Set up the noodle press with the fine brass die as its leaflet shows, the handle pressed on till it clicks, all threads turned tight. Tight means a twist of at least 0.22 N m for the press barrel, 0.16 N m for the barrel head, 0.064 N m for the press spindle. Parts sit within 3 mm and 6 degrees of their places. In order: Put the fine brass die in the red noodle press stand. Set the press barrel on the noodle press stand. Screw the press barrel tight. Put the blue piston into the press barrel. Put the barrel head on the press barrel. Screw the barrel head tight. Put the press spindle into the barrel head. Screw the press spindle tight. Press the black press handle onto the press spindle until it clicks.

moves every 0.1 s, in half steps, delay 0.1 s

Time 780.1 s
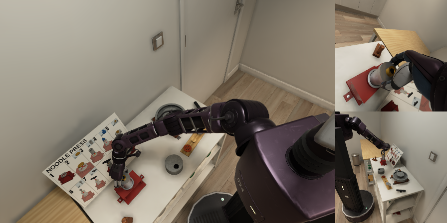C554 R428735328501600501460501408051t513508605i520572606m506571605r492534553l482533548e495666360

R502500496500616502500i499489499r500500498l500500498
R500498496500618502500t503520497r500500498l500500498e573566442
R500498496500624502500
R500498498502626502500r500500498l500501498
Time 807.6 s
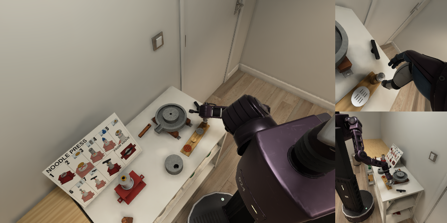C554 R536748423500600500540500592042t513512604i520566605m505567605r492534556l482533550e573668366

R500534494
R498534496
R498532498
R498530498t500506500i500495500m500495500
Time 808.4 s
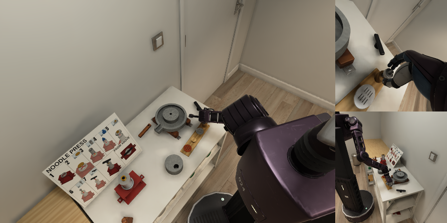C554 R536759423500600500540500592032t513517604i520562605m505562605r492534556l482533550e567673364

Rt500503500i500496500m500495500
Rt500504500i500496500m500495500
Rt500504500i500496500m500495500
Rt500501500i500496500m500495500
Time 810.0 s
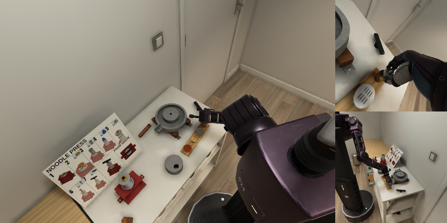C554 R536759422500600500540500592019t513523604i520554605m505554605r492534550l482533545e567673364

R498456498t501517495m500491496r500501498
R483432485500498500500
R455426460t501518494i498491497m500490496l500501499
R425432434500492500500t501519494r499501499
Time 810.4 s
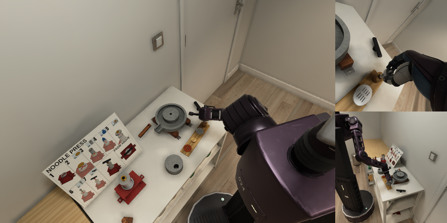C554 R535750421499600500540500592019t513523604i520554605m505554605r492534548l482534543e571670365

R406444418500486498500
R401456412498480498500i499491497e481516492
R397462413498474500500e467554433
R399462415500466502500e452582374
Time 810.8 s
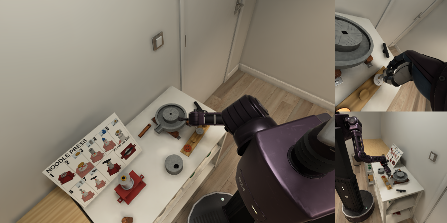C554 R518740406500600500531500595018t513523604i520554605m505554605r491535547l482535543e572671363

R403462410500460500500e445578361
R401460408502452498500e450548404
R397460407500444500500e462524451
R395462411500436500500
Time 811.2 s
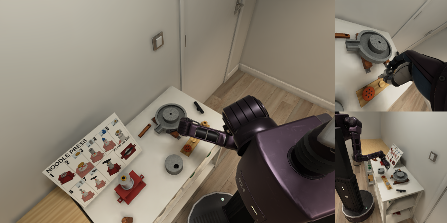C554 R499732389500600500503500600018t513523604i520554605m505554605r491535547l482535543e563684342

R397460411500428500500
R399460411500420500500
R399458407498414502500
R397460409498406502500
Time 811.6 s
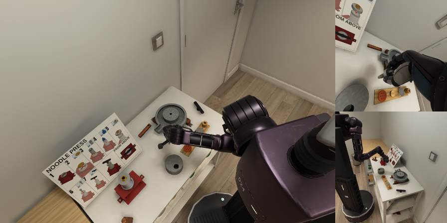C554 R479725373501600501456500590018t513523604i520554605m505554605r491535547l482535543e558685342

R399460411500402502500e453482582
R405462414500398500500
R408464418498396500500
R414468423498396500500
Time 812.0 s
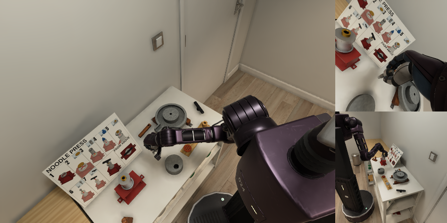C554 R460718356500600501411500545018t513523604i520554605m505554605r491535547l482535543e549683355

R416472425498396500500
R420478427498396500500
R422484429496396500500
R425492434496398500500e381444534
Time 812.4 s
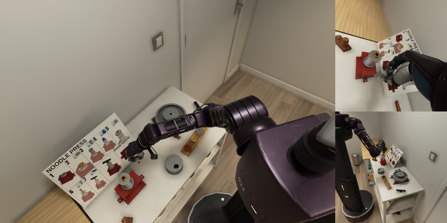C554 R444713342501600501403501477018t513523604i520554605m505554605r491535547l482535543e531674371

R429498438498398500500e379456502
R434500444498404502500e386468474
R446498455498422502500e405478462
R463498467496446502500
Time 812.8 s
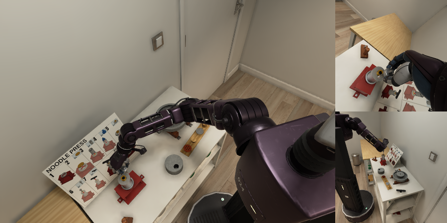C554 R431713330500600501437501423018t513523604i520554605m505554605r491535547l482535543e509666373

R483498483498472500500
hold
hold
hold
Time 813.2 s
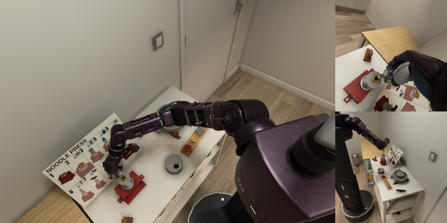C554 R428713327500600500452500412018t513523604i520554605m505554605r491535547l482535543e500664368

hold
hold
hold
R504500500
hold
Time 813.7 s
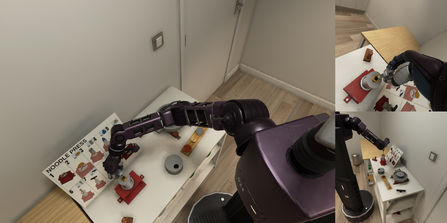C554 R428713327500600500451500413018t513523604i520554605m505554605r491535547l482535543e500664368

hold
hold
R502508496
R502518496t500519494r500501499
R502520496
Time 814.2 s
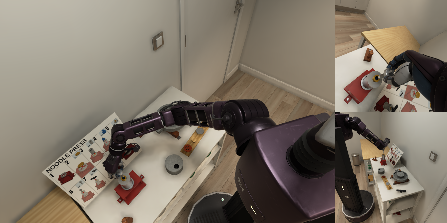C554 R428714328500600500451500413018t513523604i520554605m505554605r491535547l482535543e500664368

R502514498
R500508498
R502508498
R502508498
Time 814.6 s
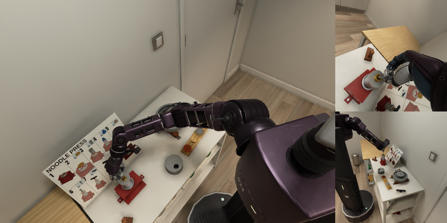C554 R428717327500600500451500413018t512523604i520554605m505554605r491536547l482535542e500665367

R502510498
R502512498
R500514498
R502514498
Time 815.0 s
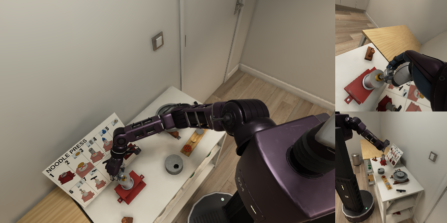C554 R428720327500600500451500413018t512523604i520554605m505554605r491536547l482535542e500666365

R502512498
R502508498
hold
hold
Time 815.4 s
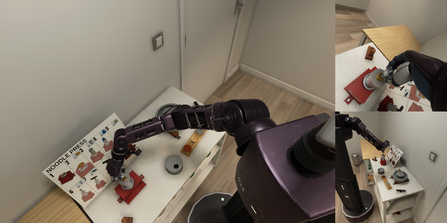C554 R428722327500600500451500413018t512523604i520553605m505554605r491536547l482535542e500667365

R500504500502542500500
R500504500502584500500
R502504498500612500500e563546487
R500504498500616500500
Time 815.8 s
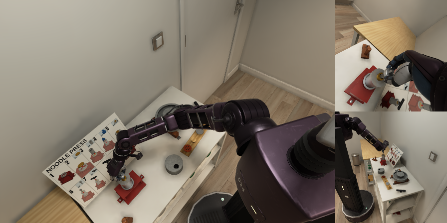C554 R428722327500600501432501427018t512523604i520553605m505554605r491536547l482535542e504668366

R500504498500616500500t502519494
R500504500502618502500
R500504500502618502500
R500502500502618500500
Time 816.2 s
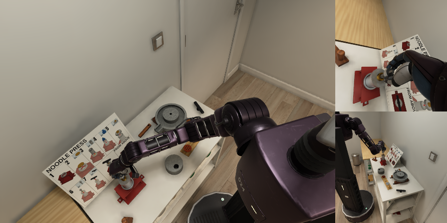C554 R428722327500600500400500503018t512523604i520553605m505554605r491536547l482535542e514682348

R500502500502612500500
R498500502502604500500t503519494e477508362
R500502502502590500500t501509498i499496499m500495498e478496354
R502502500502572500500t500501500i500501500m500501500e477484366
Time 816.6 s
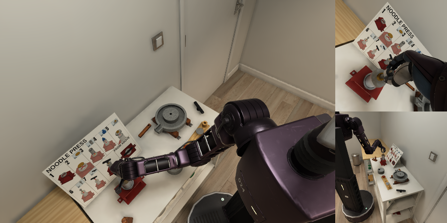C554 R428722328500600500422500562018t512522605i520553605m505553605r491536547l482535542e512685330

R502502498t500499500i500503500m500503500
R502502498502498500500t500497500i500505500m500505500
R502500500500452500500t501494500i500508500m500508500r500499502l500499502e526516546
R504500500500412500500i500506500r500499503
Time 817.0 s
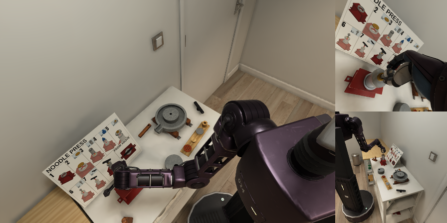C554 R428722327500600500442500582024t512520605i520556605m505557605r491536547l482535542e510683314

R502496500500386500500t501498500m500503500r500499506l500498505e538514628
R504498498500376500500r500500504l500500503e523496654
R502498498500374500500r500500502l500500502
R502500498498374500500r500500502l501500501
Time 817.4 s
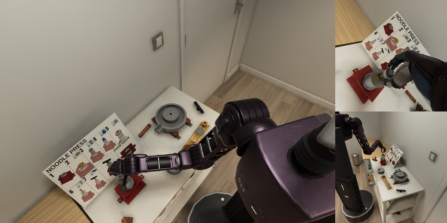C554 R428722328501600501402500518033t513516605i520562605m505562605r491535552l481533547e516684342

R502498498496376500500
R502496498496374500500l500500501
R502496500498376500500r500500502l500500501e434436565
R500496502498376500500t500502500m500499500r500499502l500500502
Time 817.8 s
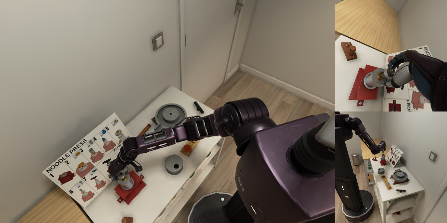C554 R428723327501600501414501448033t513516605i520562605m505562605r491535554l482533548e510676359

R500496498496376500500t500506500i500496501m500495500
R500496496496374500500e394436471
R500494496496404500500t500505500i500495500m500495500
R498492500498448502500t500501500i500493500m500495500e449462484
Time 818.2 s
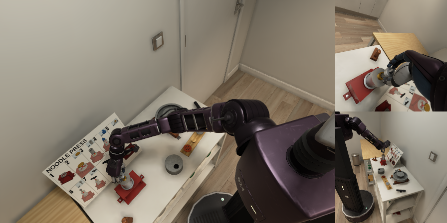C554 R428723327500600501479501402026t513520605i520559606m505558605r492534556l482533550e494665360

Ri500493500m500495500
R504496500500498500500i500494500m500495500
Rt499503499i500497499m500499499
R502500500500510500500t500511498i499494498m500496498r500500499
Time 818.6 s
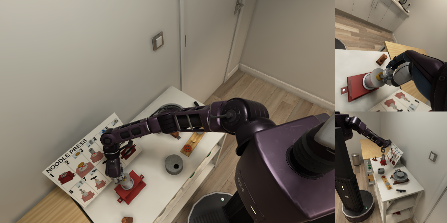C554 R428722327500600500502500400022t513520605i520554606m505554606r492534556l482533550e488661358

R502500502502550500500t502518495i498490496m500493496r500500497l500500498e539510539
R502500502502592500500t502521493i498488496m500490496l501500498
R504500500500614500500
R504500498498618502500t502519494i498487496r500500498l501501498e577530538
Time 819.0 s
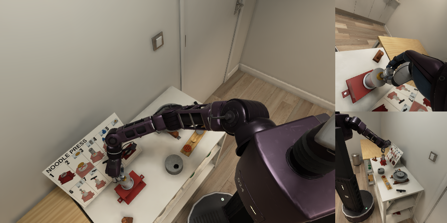C554 R428722328500600501473501404018t513523604i521554606m505554605r492534553l482533548e494662364

R504500496500618500500t503518494r500500498
R502500496500618500500r500500498l500500498e564556477
R502500496500618502500
R502500498500622502500t504519494r500500498l500500498
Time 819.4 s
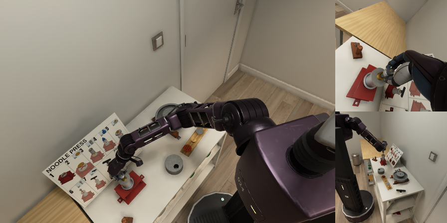C554 R428723328501600500414501449018t512523604i521553606m506554605r492534551l482534546e507669367

R502500498502624502500
R502500498502626500500
R500498496502618502500t505520494r500501498l500501498
R498496498502612502500e485522338
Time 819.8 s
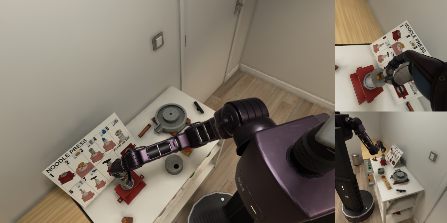C554 R428723328500600499407501536018t512522604i521553606m506553605r492534549l482534544e513683342

R500498498502596500500t502510497i498494498m500496498r500500499l500500499e483508320
R502498496502576498500t500501499i500501500m500501500r500499501l500500501e479490340
R502498494502542498500t500499499i500503500m500503500
R502498496502502500500t500497500i501505500m500504500l500500501
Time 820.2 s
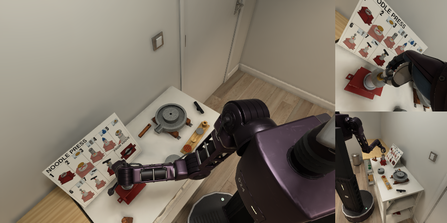C554 R428723328500600499439501579020t512521604i521553606m506553605r492534548l482534543e510684318

R502500498502456500500t501493500i500510499m500508499r500500502l500500501e523512538
R502500500502416500500t501495501i499508500m500508500r500500503l500500502
R502498500500388500500t500498500i499504500m500505500l501499504e538514622
R502498498500376500500t500501500i499500500m500501500l500499503e525498655
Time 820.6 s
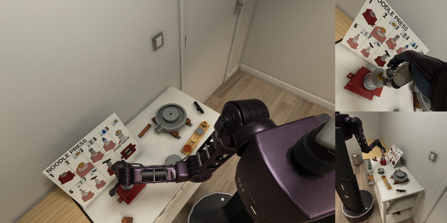C554 R428723328500600500425500566034t513515604i521562605m506562605r492533550l481534545e513685321

R504500498500374500500m500499500r500500502
R502500498498374500500l500500501
R502498498496376500500r500500502l500500501
R502498498498376500500r500501502l501499502
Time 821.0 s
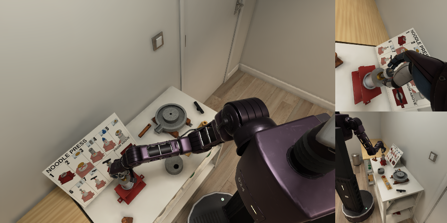C554 R428723328500600501401500489034t513516604i520563605m506562605r492533553l481534548e515682349

R502498500498376500500e432434565
R500498500498376500500
R498496498496376500500t500505500i500495500m500496500r500500501
R498496496498374500500e394440467
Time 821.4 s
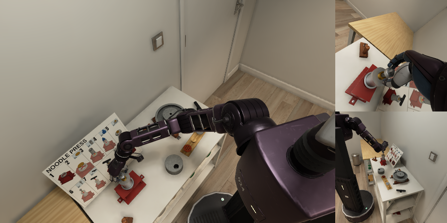C554 R428723328500600501449501414033t513516604i520562605m506562605r492534555l482533550e499668362

R498496496498398500500t500505500i500495500m500495500e407442464
R500494500498444500500t500504500i500495500m500496500
Rt500499500i500495500m500496500
Ri500497500m500496500
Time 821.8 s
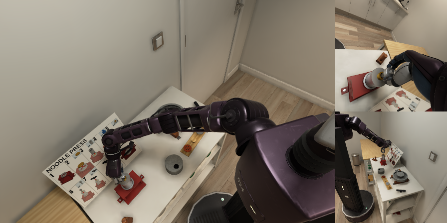C554 R428723328500600500501500400023t513521605i520557605m505557605r492534556l482533550e488661358

Rt500501500i500498500m499500500
R502498500500508500500t501510498i499495499m500497499r500500499l500500499
R500500500502544500500t501517495i499492497m500494497r500500497l500500498e533508537
R502500500502588500500t501517495i499491497m500492497
